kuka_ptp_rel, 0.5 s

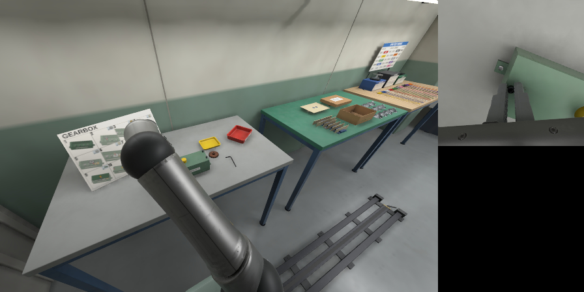R joints -33 41 -33 81 23 64 151, 620 133 93, 0 0 -100, 44 -90 0, 9. Torso joints 487. Base. Camera 10 112 650, 70 -35 -62, -45 -90 0

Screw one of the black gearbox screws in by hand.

PTP_REL {A1 -0.01, A2 0.01, A3 -0.02, A4 -0.01, A5 0.02, A6 0.01, A7 0.42}
GRIP(20.8)
